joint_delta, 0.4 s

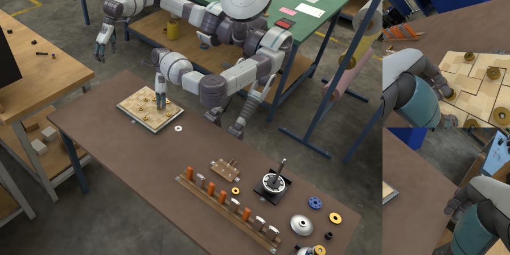R joints 146 100 -101 116 87 -66 8, 577 -556 207, 0 0 -100, 99 17 0, 79, tips 21 8 153, 30 108 155, 6 107 155. L joints 124 -3 -100 107 75 -115 158, 541 -191 60, 2 1 -100, -64 -77 -2, 38, tips 21 -28 153, 30 -85 153, 6 -87 155. Torso joints 350. Base. Camera 1453 703 1243, -55 -40 -73, -64 77 6

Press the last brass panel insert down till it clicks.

R498497497495500504499501t500500500i500500500m500500500 L482500491491488511493501t500500500i500497502m500500500 T501 B500500500
